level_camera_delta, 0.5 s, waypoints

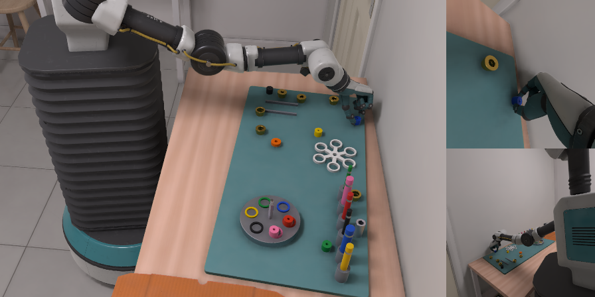R 391 939 1110, 24 91 -33, 82 0 58, 6, tips 15 32 124, 15 62 125, 6 43 68, -10 40 60, -21 40 54. Base. Camera 970, 0 69 72, 100 0 0

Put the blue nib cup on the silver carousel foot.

R450463432500500500494t501514496i502487495m500501496r499502497l500501497 B500500500
